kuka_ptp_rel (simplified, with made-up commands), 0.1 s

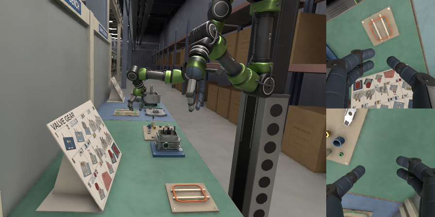R joints 10 15 77 -28 -113 -46, 530 -350 156, 16 -4 -99, 84 53 11, 52, tips 0 -35 145, 12 34 146, -12 35 147. L joints 22 -13 136 -23 -90 -149, 360 380 320, 0 0 -100, 50 87 0, 20, tips 0 19 145, 12 -18 146, -12 -18 147. Torso joints 838. Base. Camera 547 1033 437, -14 -97 -19, -99 13 6

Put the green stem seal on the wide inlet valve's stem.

R: PTP_REL {A1 1.73, A2 -0.94, A3 0.42, A4 3.14, A5 0.13, A6 5.43}
R: GRIP(31.8)
R: SET_thumb({thumb_x 0.0, thumb_y 4.4, thumb_z 0.0})
R: SET_index({index_x 0.0, index_y -4.2, index_z 0.0})
R: SET_middle({middle_x 0.0, middle_y -4.2, middle_z 0.0})
L: PTP_REL {A1 -0.09, A2 0.08, A3 -0.10, A4 -0.06, A5 -0.04, A6 0.05}
L: GRIP(19.9)
